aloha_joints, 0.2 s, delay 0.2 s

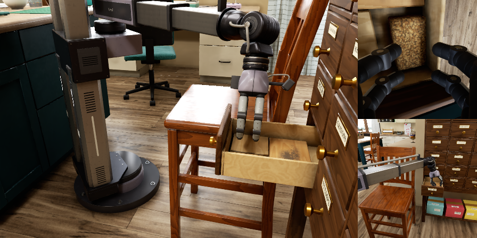R joints 84 191 197 -17 -77 53, 75 -925 732, -25 -25 -93, -66 -66 36, 34, tips 18 -25 147, 18 25 147, -18 25 147, -18 -25 147. Torso joints 632. Camera -382 -1395 1069, 45 79 -42, 87 -50 -1
[1.469, 0.191, 0.197, -0.289, -1.347, 0.920, 0.27, 0.018, -0.025, 0.147, 0.018, 0.025, 0.147, -0.018, 0.025, 0.147, -0.018, -0.025, 0.147, 0.632]

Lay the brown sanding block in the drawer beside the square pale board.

[1.472, 0.192, 0.198, -0.275, -1.356, 0.914, 0.27, 0.018, -0.026, 0.147, 0.018, 0.025, 0.147, -0.018, 0.025, 0.147, -0.018, -0.025, 0.147, 0.679]
